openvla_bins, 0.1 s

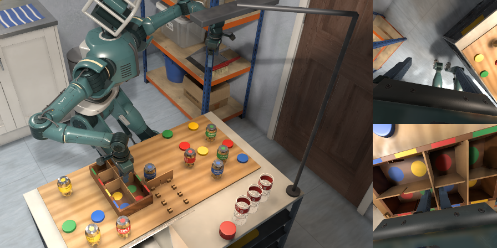R -260 224 1573, -3 74 67, -58 -56 60, 20. L 138 -336 1942, -4 74 67, -32 62 -71, 110. Base. Camera 1292, 4 -74 -67

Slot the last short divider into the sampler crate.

128 128 128 128 128 128 47 128 128 128 128 128 128 255 128 128 128
